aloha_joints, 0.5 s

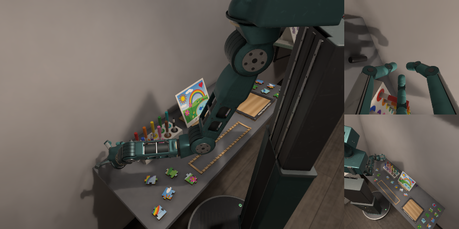R joints -9 14 75 -23 -56 89, 601 -79 128, 56 -76 -33, -26 -54 80, 26, tips 0 -21 152, 18 10 152, -19 11 152. Torso joints 786. Base. Camera 204 564 873, 12 -76 -64, -99 -11 -7
[-0.156, 0.245, 1.316, -0.409, -0.978, 1.558, 0.18, 0.000, -0.021, 0.152, 0.018, 0.010, 0.152, -0.019, 0.011, 0.152, 0.786, 0.000, 0.000, 0.000]

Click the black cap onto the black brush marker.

[-0.152, 0.422, 0.985, -0.356, -0.781, 2.187, 0.18, 0.000, -0.021, 0.153, 0.018, 0.010, 0.153, -0.019, 0.011, 0.152, 0.786, 0.000, 0.000, 0.000]
